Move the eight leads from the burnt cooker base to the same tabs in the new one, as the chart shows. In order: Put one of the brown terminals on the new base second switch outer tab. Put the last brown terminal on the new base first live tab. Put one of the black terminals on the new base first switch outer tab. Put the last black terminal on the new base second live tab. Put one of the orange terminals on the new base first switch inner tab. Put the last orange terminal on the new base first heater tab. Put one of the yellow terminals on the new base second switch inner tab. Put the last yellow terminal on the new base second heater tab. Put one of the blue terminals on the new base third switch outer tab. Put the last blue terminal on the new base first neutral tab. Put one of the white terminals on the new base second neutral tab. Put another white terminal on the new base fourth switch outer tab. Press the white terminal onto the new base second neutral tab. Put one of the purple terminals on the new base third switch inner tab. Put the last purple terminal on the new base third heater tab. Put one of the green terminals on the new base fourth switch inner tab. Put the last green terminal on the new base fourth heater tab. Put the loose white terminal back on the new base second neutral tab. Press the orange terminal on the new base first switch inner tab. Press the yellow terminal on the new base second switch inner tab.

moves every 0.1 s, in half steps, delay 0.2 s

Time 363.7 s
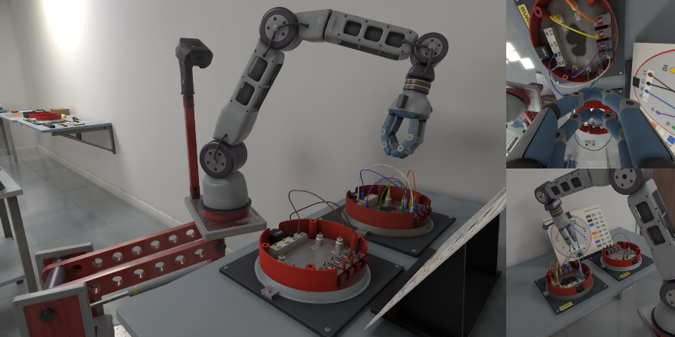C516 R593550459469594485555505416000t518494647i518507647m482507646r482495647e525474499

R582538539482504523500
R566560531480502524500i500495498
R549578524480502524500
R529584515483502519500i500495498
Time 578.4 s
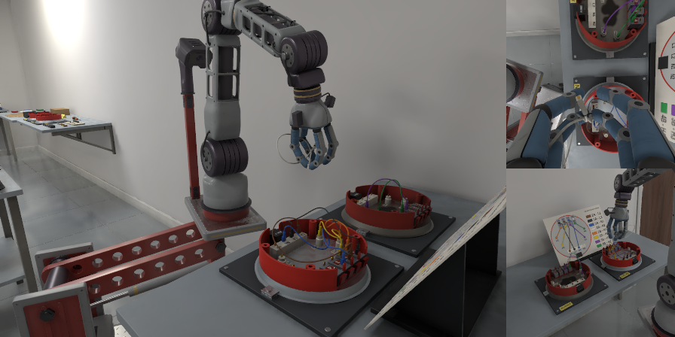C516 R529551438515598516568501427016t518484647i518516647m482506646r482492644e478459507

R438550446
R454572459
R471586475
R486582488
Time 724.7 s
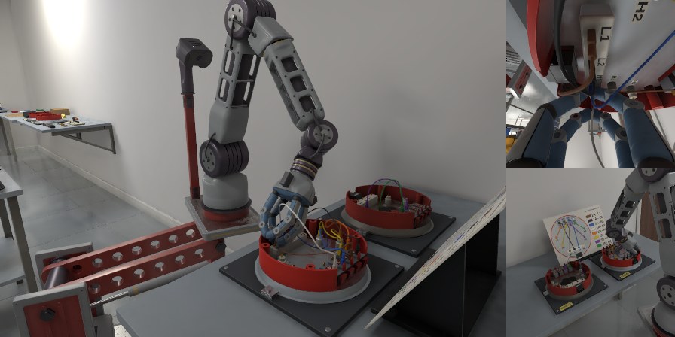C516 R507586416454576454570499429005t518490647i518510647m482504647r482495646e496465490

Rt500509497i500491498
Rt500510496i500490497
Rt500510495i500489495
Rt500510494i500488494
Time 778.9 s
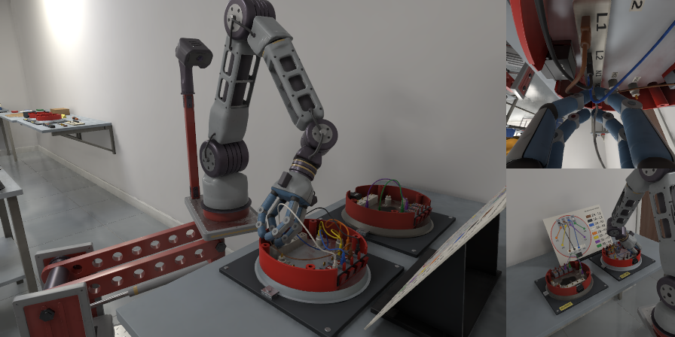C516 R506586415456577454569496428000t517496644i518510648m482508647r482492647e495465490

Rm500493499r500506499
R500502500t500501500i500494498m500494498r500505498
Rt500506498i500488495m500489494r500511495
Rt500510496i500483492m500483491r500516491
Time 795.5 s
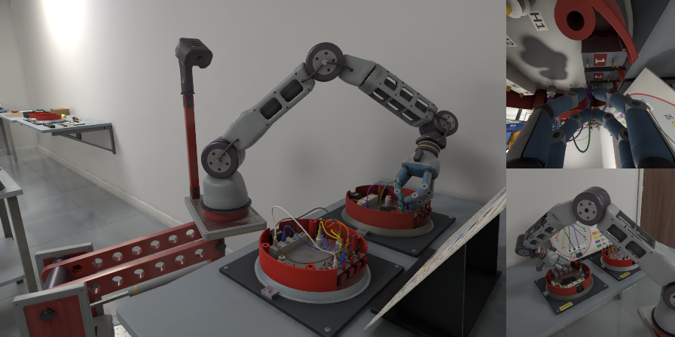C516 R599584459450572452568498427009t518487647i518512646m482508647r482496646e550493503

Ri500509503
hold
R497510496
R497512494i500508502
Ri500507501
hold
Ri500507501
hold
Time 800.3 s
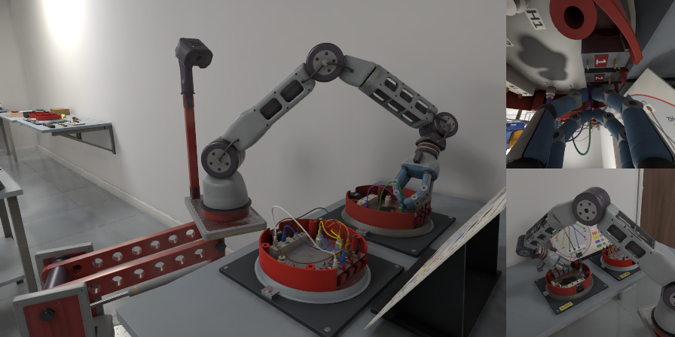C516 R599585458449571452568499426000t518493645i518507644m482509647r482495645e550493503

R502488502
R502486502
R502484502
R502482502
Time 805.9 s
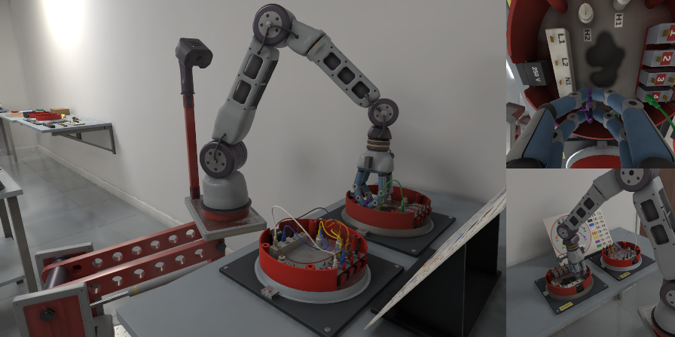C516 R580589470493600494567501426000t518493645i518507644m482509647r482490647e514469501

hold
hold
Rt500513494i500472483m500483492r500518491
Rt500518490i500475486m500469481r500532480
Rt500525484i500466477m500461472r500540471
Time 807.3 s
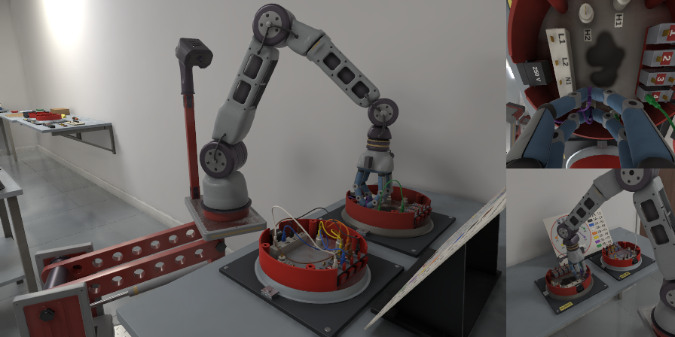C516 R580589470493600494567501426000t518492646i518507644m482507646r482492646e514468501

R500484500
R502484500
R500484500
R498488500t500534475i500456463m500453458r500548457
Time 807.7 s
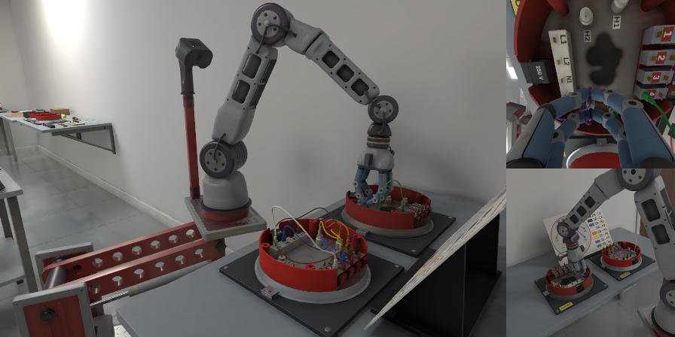C516 R580586470493600494567500426000t518493645i518507644m482507646r482493646e513468501

R498492500t500529481i500461472m500458467r500543466
R500498500t500528482i500462473m500459469r500542468
hold
hold
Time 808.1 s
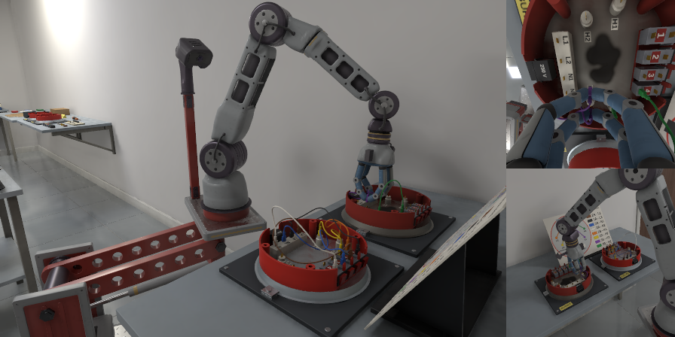C516 R580584470493600494567500426000t518492645i518507644m482507646r482492646e512467502

R500476500t500527482i500464474m500460470r500541469
R500446500496500503500t500526484i500466477m500462473r500539472
R500420500493500505500t500524485i500468479m500464475r500537474
R499410496492498510500t500523487i500469481m500465477r500536476
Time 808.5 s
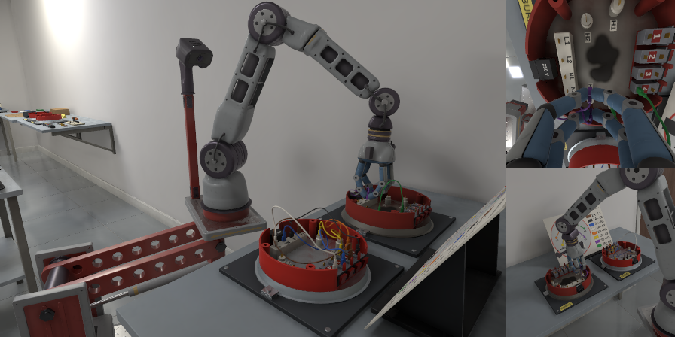C516 R580578470492599493567500426000t518492645i518507644m482507646r482492646e509466503

R494404487490498512500i500470482m500466478r500535477
R485410474488498512500t500525485i500467479m500463475r500538474
R474426456486500513500t500528483i500464475m500460471r500541470
R465446439486500515500t500530480i500461471m500458467r500543466
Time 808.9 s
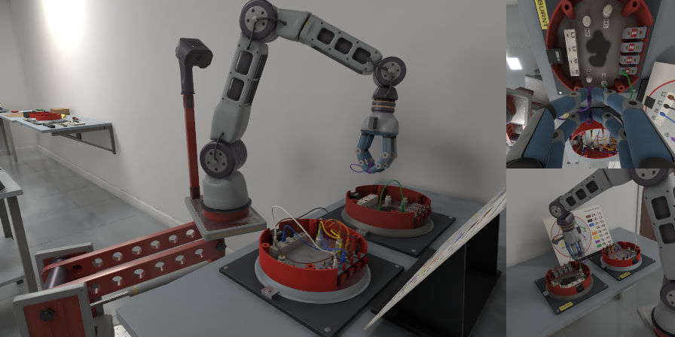C516 R578558467485598485569499427000t519492646i518507644m482508646r482492646e504464506

R458466424488498514500i500462472
R453484415488498514500t500529481m500458468r500543467
R450496411486498515500r500542467
R450500411486498513500
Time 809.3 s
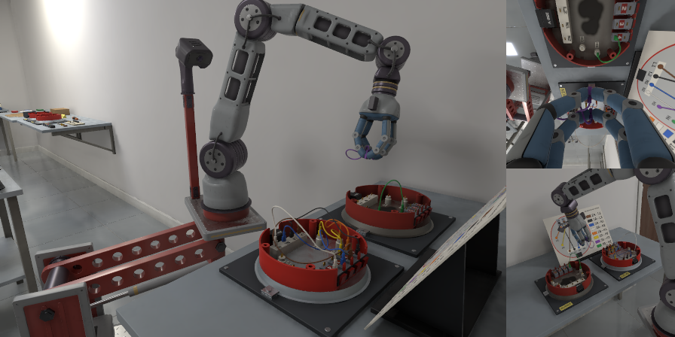C516 R569550450476594476569499428000t519492646i518507644m482507646r482493646e502464504

R450500411486500513500
R450502411486500513500
R450504411486498515500
R450502411486498515500
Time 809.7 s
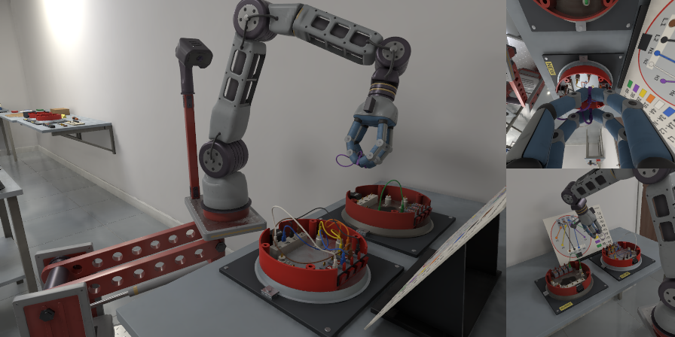C516 R558550430467589467569499428000t519492646i518507644m482507646r482492646e502464499

R450502413486498513500
R450504413486498513500
R453514415486498515500
R456528420486498515500
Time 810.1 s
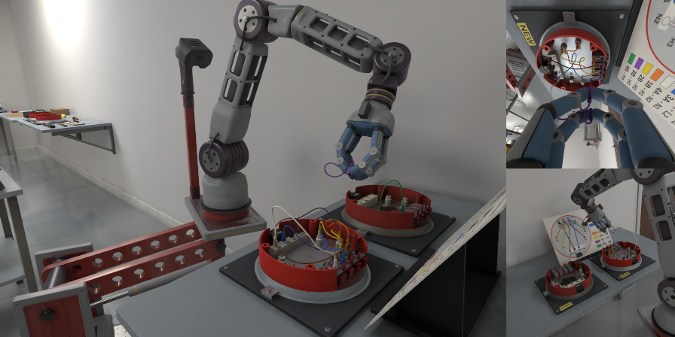C516 R546550411459581458570499429000t519492646i518507644m482507646r482492646e503466493

R465550437488500512500
R476570453490500510500
R487582474491498506500
R494580489494498503500
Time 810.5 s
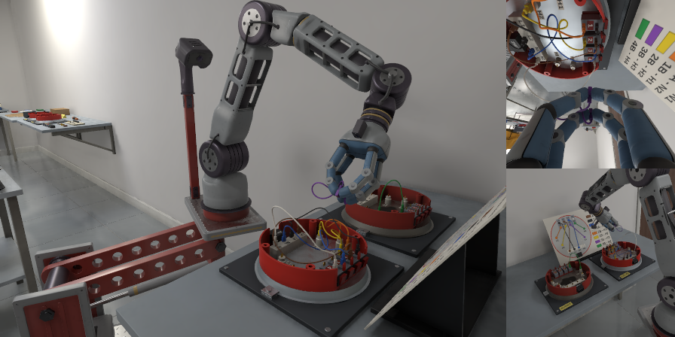C516 R538560396452573452571500429000t519492646i518507644m482507646r482492646e507470484

R497566496
R498546498t500524486i500469480m500465476r500536476
R500522500t500521488i500473484m500469480r500532480
hold
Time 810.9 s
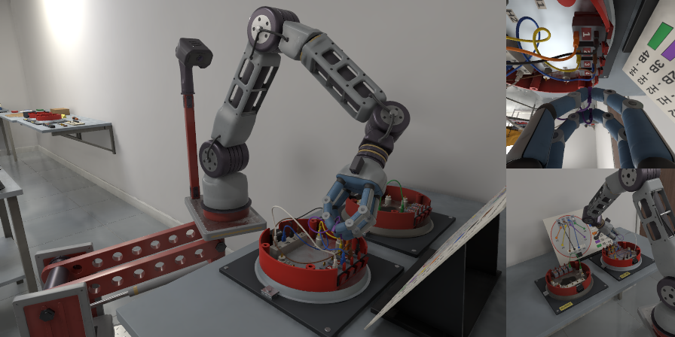C516 R537574394451571450571499430000t519492646i518507644m482507646r482492646e512474479

hold
hold
R505504495
R510508488
R514512485
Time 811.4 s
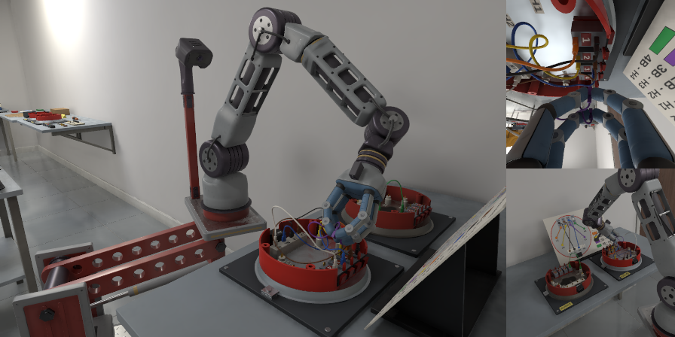C516 R538575394452572449571499430000t519492646i518507644m482508646r482492646e513475478

R514514489
R516514499
R516508509
R517504515
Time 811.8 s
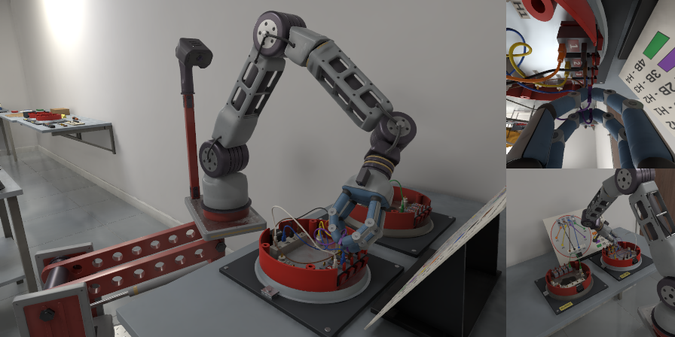C516 R541578392452572450571499430000t519492646i518507644m482508646r482492646e516477476

R515500516
R503494508
R492488501t500524486i500469480m500465476r500536476
R482488499t500523487i500470482m500466478r500535478
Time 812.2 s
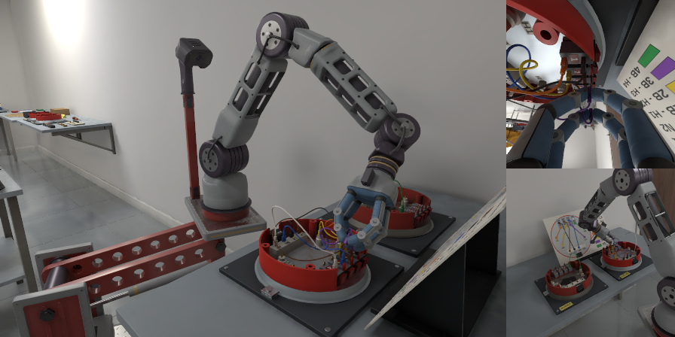C516 R543578395452571449571499430000t519492646i518507644m482508646r482492646e517477477

R476492502t500521488i500473484m500469480r500532480
R474494502
R478496502
R486498500
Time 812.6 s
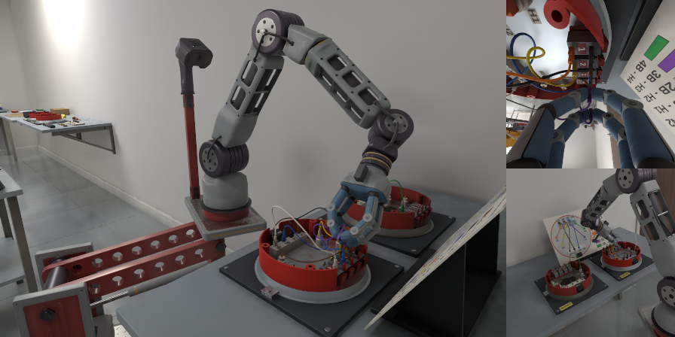C516 R539576395452572449571499430000t519492646i518507644m482508646r482492647e513475479

hold
R500500500
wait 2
R495504505491496493500
R492510512483492487500
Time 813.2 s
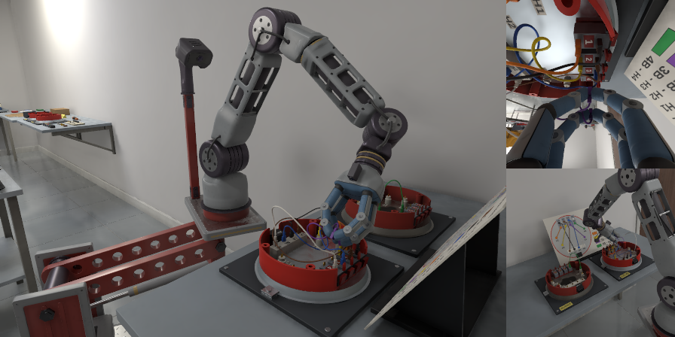C516 R537576395452572450571499430000t519492646i518507644m482508646r482492647e512474479

R490516514483492485500
R490520510485492486500
R488518502
R487516496497498496500
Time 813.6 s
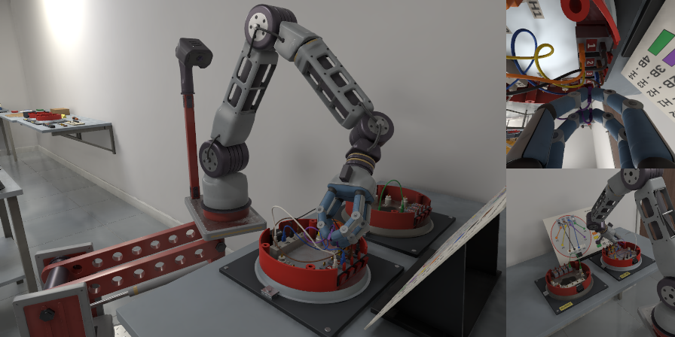C516 R536579396461570440574485434000t519492646i518507644m482508646r482492647e509471483

R488516492
R490512492
R495508493
hold
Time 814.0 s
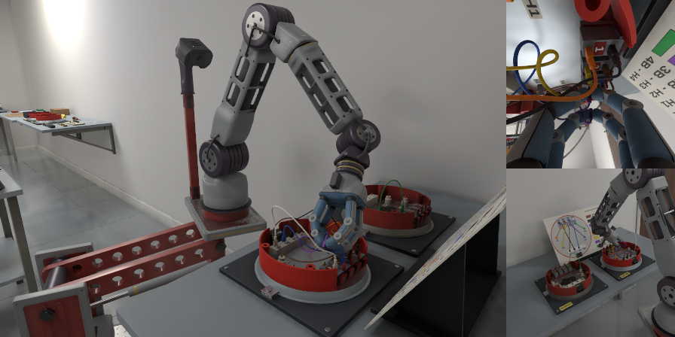C516 R533582395464569437575481436000t519492646i518507644m482508646r482492647e508472482

Rt500524486i500469480m500465476r500536475
Rt500526484i500466477m500462473r500539472
R500502500t500529481i500463473m500459468r500542467
R498504498
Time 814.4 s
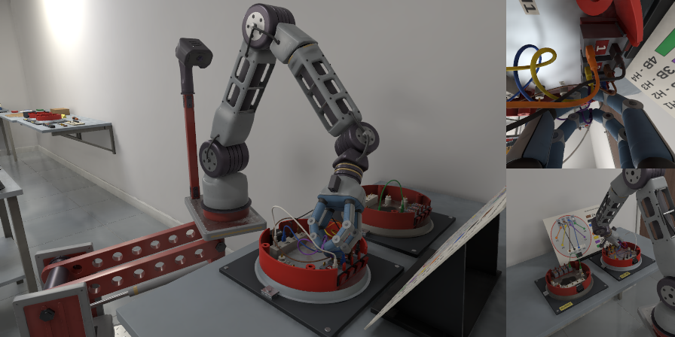C516 R533582395464569437575481436000t519492646i518507644m482508646r482492647e508472481

R496506499498498500500r500542468
Rm500459469
hold
R500502498500500500500
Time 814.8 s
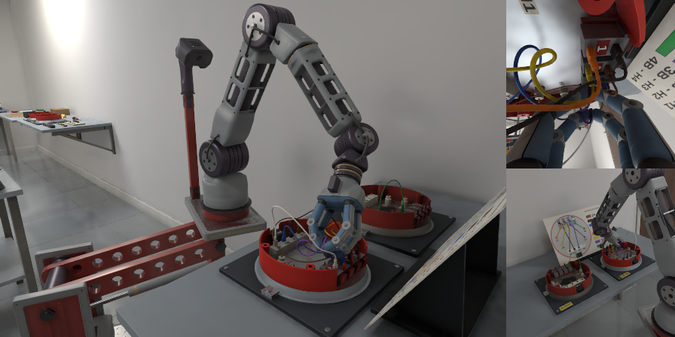C516 R532583395465569436575481437000t519492646i518507644m482507646r482492646e508472481

hold
hold
R500504498
hold
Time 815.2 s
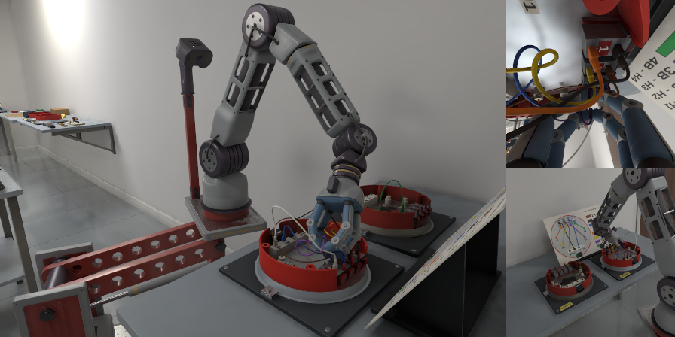C516 R532583395465569436575480437000t519492646i518507644m482507646r482492646e508472481

R500504500
hold
hold
R502502502
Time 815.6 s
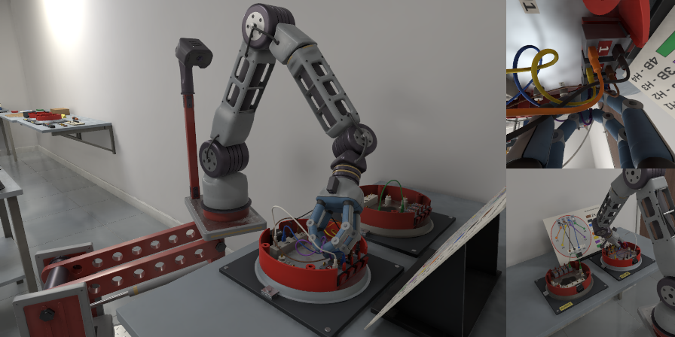C516 R532583395465569436575480437000t519492646i518507644m482507646r482492646e508472481

R505502503
R507502505
R509502507
hold
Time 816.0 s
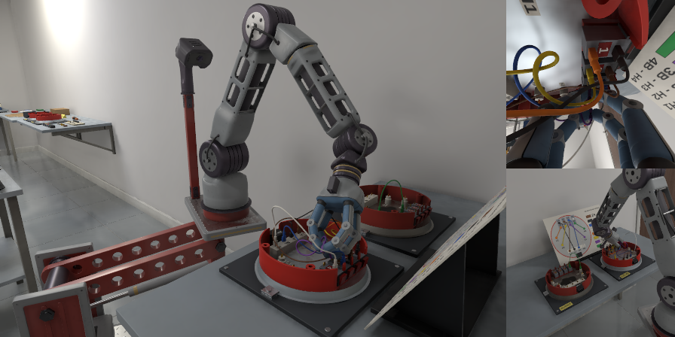C516 R533583395465569436575480437000t519492646i518507644m482507646r482492646e508472481

hold
Rt500527483i500466476m500462472r500540471
Rt499521488i500473484m500469480r500533479
R500500502500502500500m500469481r500532480
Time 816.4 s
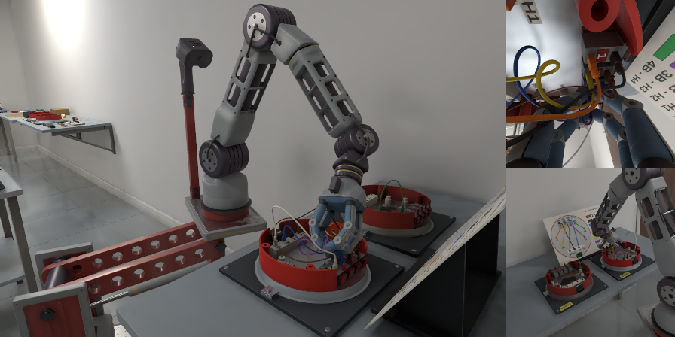C516 R534583396465569436575480437000t519492646i518507644m482507646r482492646e509472482

R502498500507510505500
R502498498514516512500t500521488
R502502500512512508500
hold
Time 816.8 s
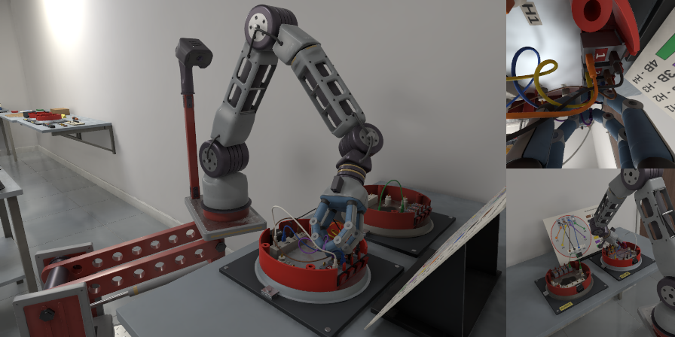C516 R534583396458570442572487432000t518492646i518507644m482508646r482492647e511473480

R500502502
R500504500t500524486i500469481m500465477r500536476
Rt500526484i500466477m500462473r500539472
R498502500t500529481i500463473m500459468r500542467
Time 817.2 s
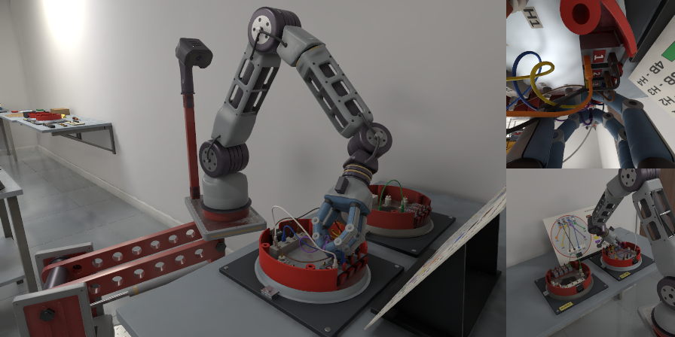C516 R534584396456571445570489430000t518492646i518507644m482508646r482492647e512474479

Rr500542468
R496502503
Rm500459469
R496502503500500502500
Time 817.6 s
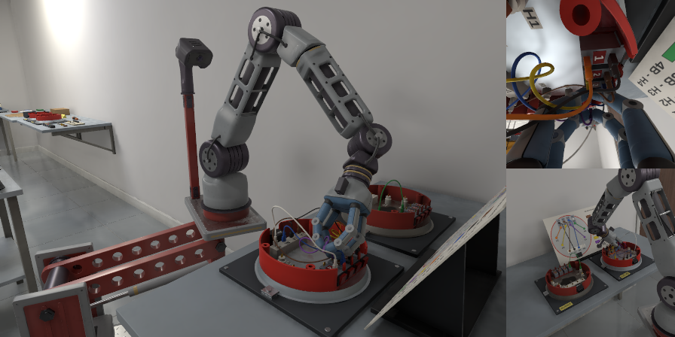C516 R534584396457571444570488430000t519492645i518507644m482507646r482492646e512474479

hold
hold
R500502500
R501500496
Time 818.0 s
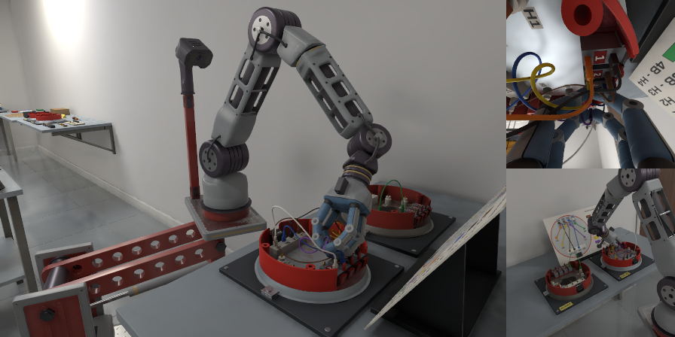C516 R534584396456571444570488430000t519493645i518508644m482507646r482492646e512474479

hold
R502500498
hold
hold
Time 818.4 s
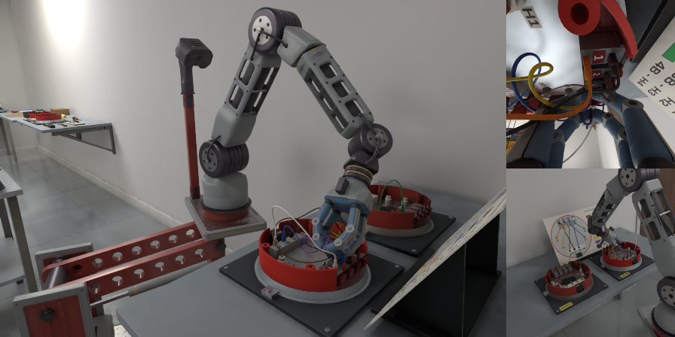C516 R534584396456571445571489430000t519492645i518507644m482507646r482492646e512474479

R500504500
hold
R500506500
R500506500
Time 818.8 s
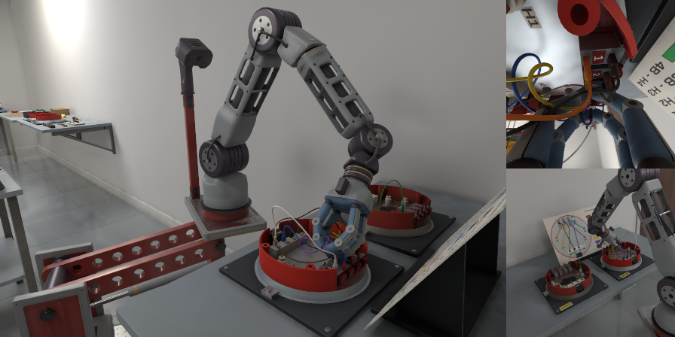C516 R534584396456571444571489430000t519492645i518507644m482507646r482492646e512474479

R498506500
hold
hold
R500500498503500504500
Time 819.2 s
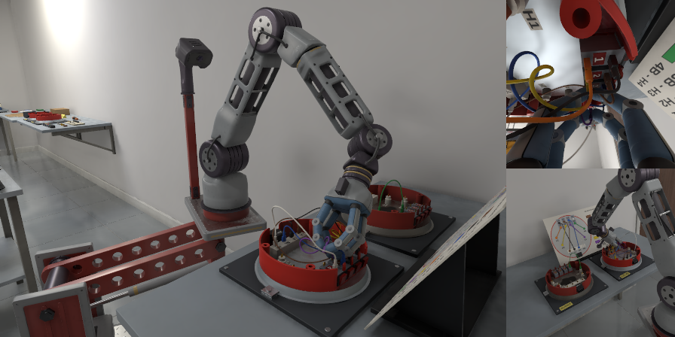C516 R534584396456571444571488430000t519492645i518507644m482507646r482492646e512474479

R500496498505498505500
R500494500t500526483i500465476m500462472r500540471
R498494502t500524486i500469480m500465476r500536475
R498496502t500520489i500473485m500469481r500532480
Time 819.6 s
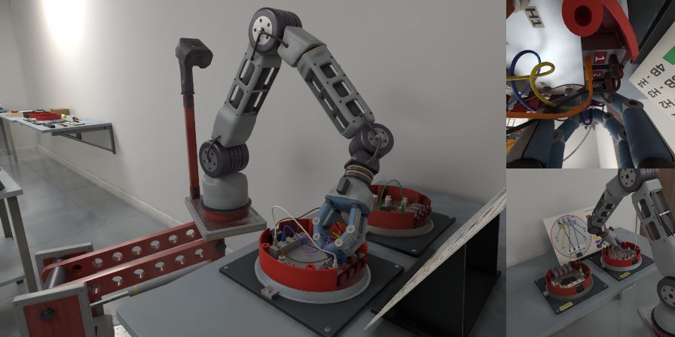C516 R534584396455571445571492431000t519492645i518507644m482507646r482492646e512474479

R496498503
Rt500523487i500469481m500465477r500536476
Rt500522488i500470482m500467479r500534478
Rt500521488i500472483m500469480r500532479
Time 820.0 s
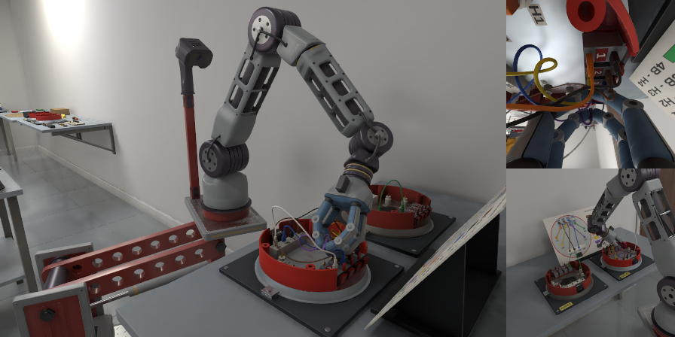C516 R534583397455571445571492430000t519492646i518508645m482508646r482492647e512474479

hold
hold
R500502500
R500504500
R500506500
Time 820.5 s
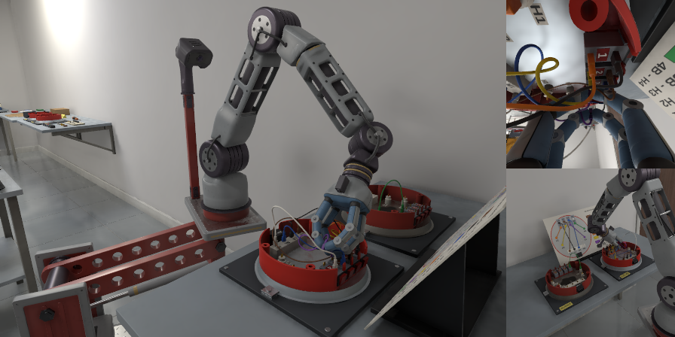C516 R534583397455571445571492430000t519492646i518507645m482508646r482492647e512474479

hold
R500504500t499524486i500469480m500465477r500536476
R502504498t500526484i500465477m500462473r500539472
R504504497t500529481i500462472m500459468r500542467
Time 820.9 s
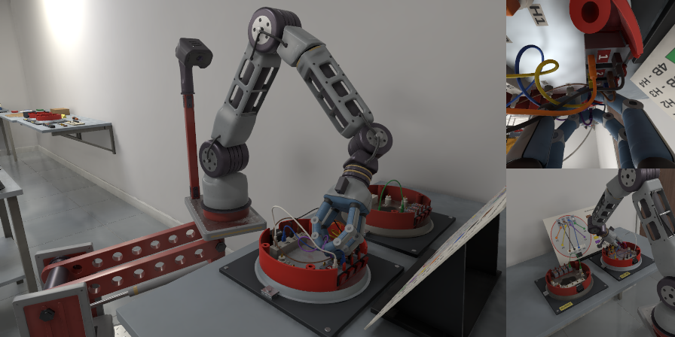C516 R533584397455571445571492431000t519492646i518507645m482508646r482492647e512474479

R504504497
Ri500463473r500542468
Rm500459469
hold
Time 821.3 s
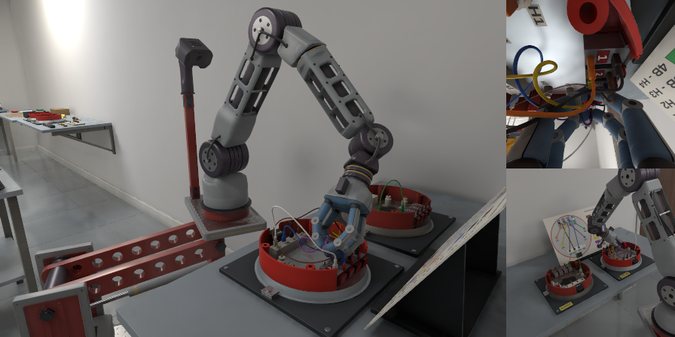C516 R534584396455571446571492430000t518492646i518507644m482507646r482492646e512474478

hold
Rt500530479i500462471m500457466r500544465
R502506500t500531479i500460470m500456465r500545464
Ri500460469
R502508500r500545463
R500510498
hold
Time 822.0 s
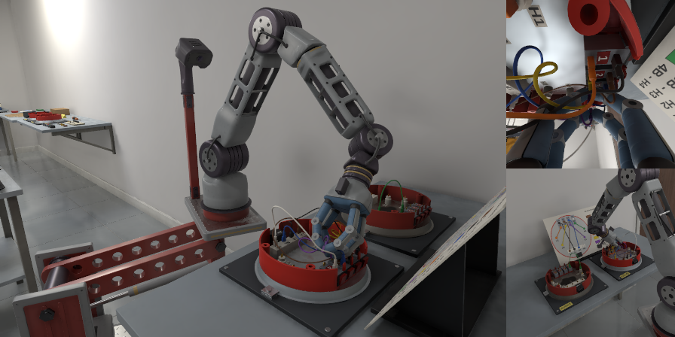C516 R534584396455571446571492431000t518492646i518507644m482507646r482492646e512474478

hold
R500512500t501535474i500456462m500452457r500549456
R500516500t501538470i500453457m500450451r500551450
R500520500t501538469i500453455m500449449r500552448
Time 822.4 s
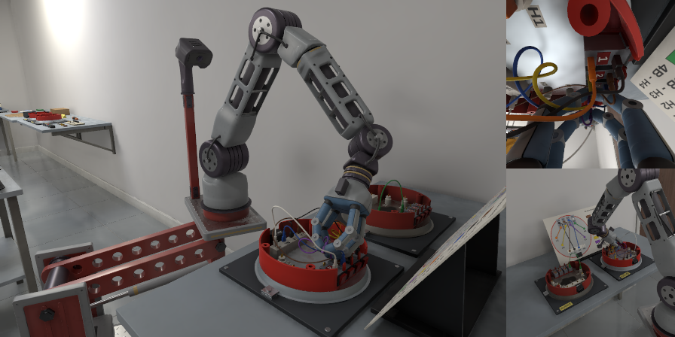C516 R534584396455571445571492431000t518492646i518507644m482507646r482493646e512474478

R500524500
R500524498
R498526498
hold
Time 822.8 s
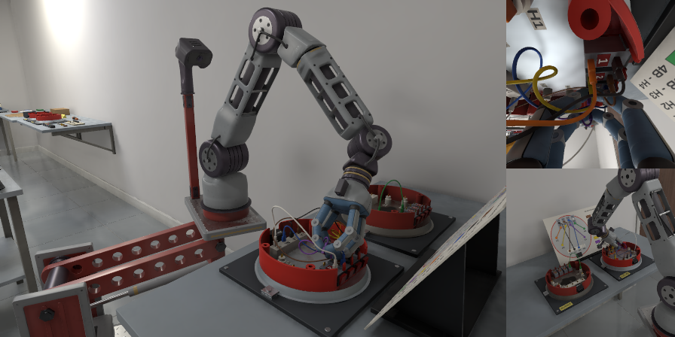C516 R534585396456571445571491431000t518492645i518506643m482507646r482493646e512475478

hold
hold
R500518498
R500512498
R500506500
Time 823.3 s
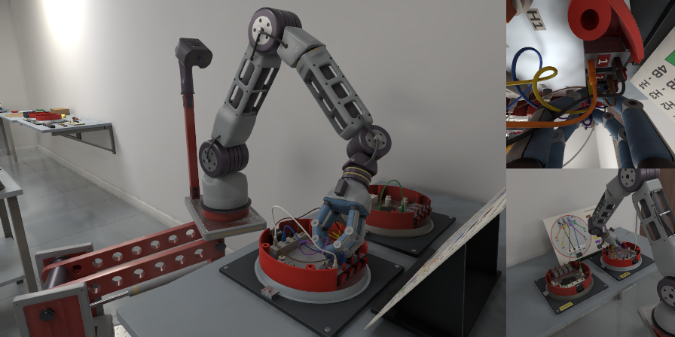C516 R534585397456571445571490431000t518492645i518506643m482507646r482493646e512474478

R502502500
R502502500
R502502500
hold
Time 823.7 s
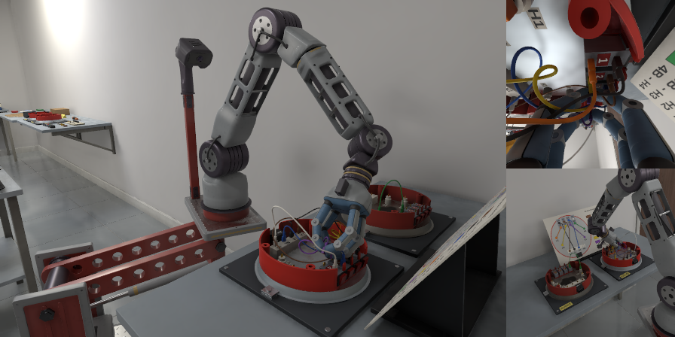C516 R534585396455571446571492431000t519492645i518506643m482507646r482493646e512475478

hold
Rt500506495i500483490
Rt500487499i500514501
R500502500t500484499
Rt500484500i500515501
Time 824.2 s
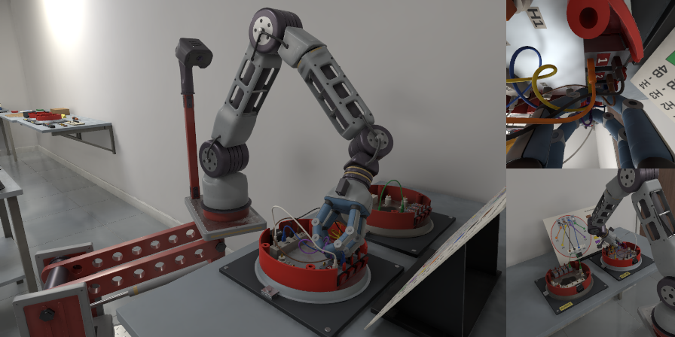C516 R534585396455571445572492431002t519489644i518507643m482507646r482493646e513475478

Rt500498501i500519503
Rt500508501i500521506
hold
Rt500508500i500501503
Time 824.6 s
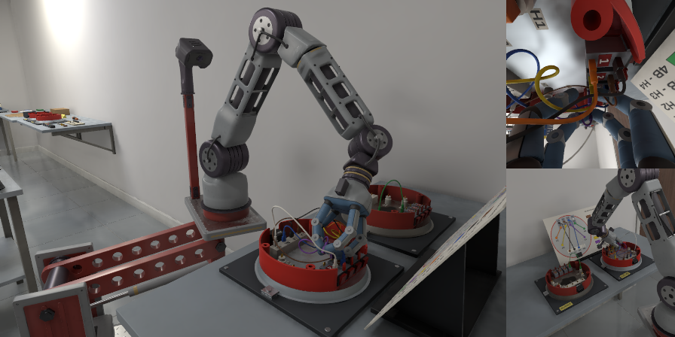C516 R534585397455571446572492431018t519479645i518513642m482507646r482493646e512474478

Ri500498504
Ri500496503
Ri500498503
Ri500504504
